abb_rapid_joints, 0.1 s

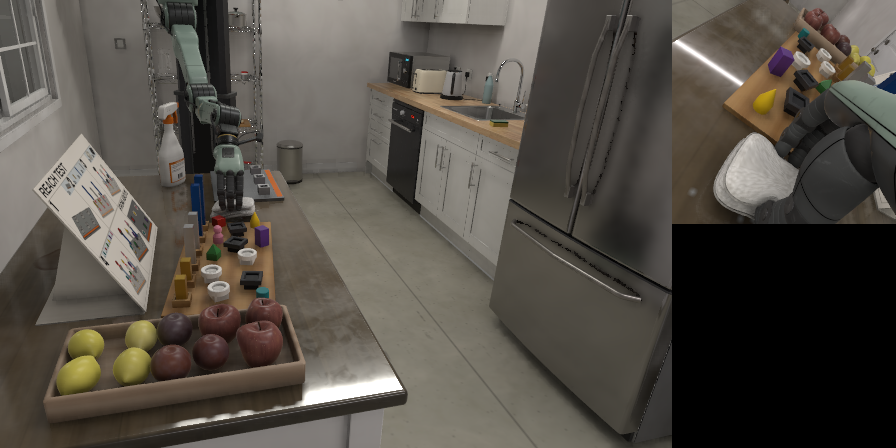R joints -36 45 50 -13 -55 20, 740 461 960, 9 4 -100, 93 35 10, 50, tips 19 16 149, 27 85 151, 5 85 151, -16 91 146. Torso joints 723. Base. Camera 2005 956 1462, -91 -14 -39, -17 98 4
MoveAbsJ [-36.5,45.4,50.3,-13.2,-54.9,19.6], vmax, fine, tool0;
g_MoveTo 50.4;
Set_thumb [19.3,16.0,149.0];
Set_index [27.2,85.5,150.7];
Set_middle [5.5,85.4,151.0];
Set_ring [-16.2,91.4,145.8];
Set_torso [722.5];
Set_base [0.0,0.0,0.0];

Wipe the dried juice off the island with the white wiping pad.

MoveAbsJ [-36.3,45.4,50.5,-13.2,-55.0,19.4], vmax, fine, tool0;
g_MoveTo 35.1;
Set_thumb [19.2,25.7,148.8];
Set_index [27.2,82.1,150.1];
Set_middle [5.5,82.0,150.2];
Set_ring [-15.9,90.4,145.5];
Set_base [-0.2,0.0,0.0];
